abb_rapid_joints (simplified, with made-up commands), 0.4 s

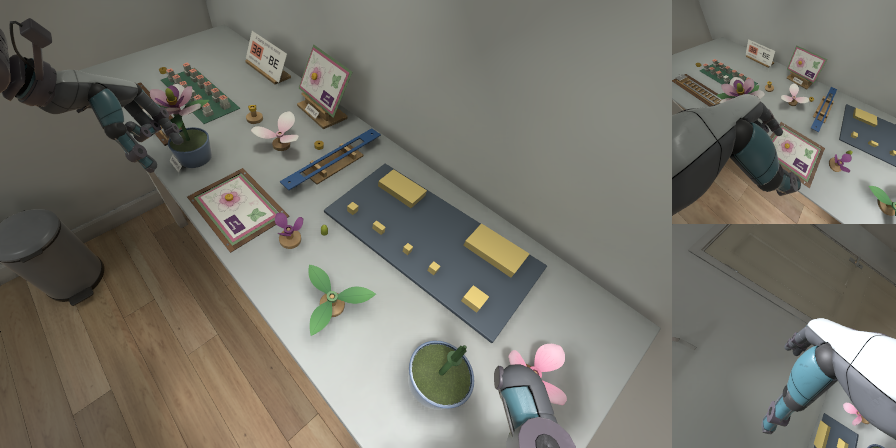R joints 66 24 -47 131 -18 -75 143, 706 39 1286, 70 71 7, 71 -71 2, 119, tips 21 -14 152, 30 130 154, 6 130 155. L joints -44 65 71 115 74 -60 77, 502 669 1063, 37 -48 -80, -50 -82 26, 54, tips 21 -7 153, 21 -108 155, 9 -54 93. Torso joints 486. Camera 557 100 1473, 28 54 -79, 89 -45 1
T_ROB_R: MoveAbsJ [65.8,23.9,-47.3,130.7,-18.0,-74.8,142.7], v10, fine, tool0;
T_ROB_R: g_MoveTo 119.0;
T_ROB_R: Set_thumb [21.4,-13.6,151.9];
T_ROB_R: Set_index [29.9,129.6,153.6];
T_ROB_R: Set_middle [5.8,130.2,154.5];
T_ROB_L: MoveAbsJ [-44.4,65.1,71.3,115.1,73.7,-60.1,77.5], v10, fine, tool0;
T_ROB_L: g_MoveTo 53.8;
T_ROB_L: Set_thumb [20.9,-7.1,153.5];
T_ROB_L: Set_index [21.1,-108.4,154.8];
T_ROB_L: Set_middle [8.9,-54.2,93.2];
Set_torso [486.0];

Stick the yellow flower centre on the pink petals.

Stop;
